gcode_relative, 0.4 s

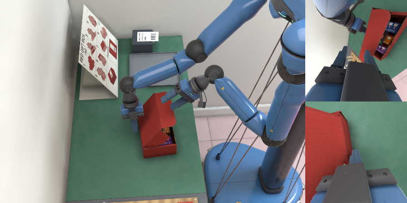R 609 20 71, -7 34 -94, 99 11 -3, 0. L 461 33 253, 79 9 -61, -60 -5 -80, 54. Base. Camera 549 1071 1529, -1 -64 -77, -100 5 -3

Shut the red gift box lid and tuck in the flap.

T1 G91 G1 X-2.7 Y-0.1 Z-0.5
T2 G91 G1 X0.3 Y-3.6 Z0.1 A-0.2 B-0.2 C0.3 S54.4
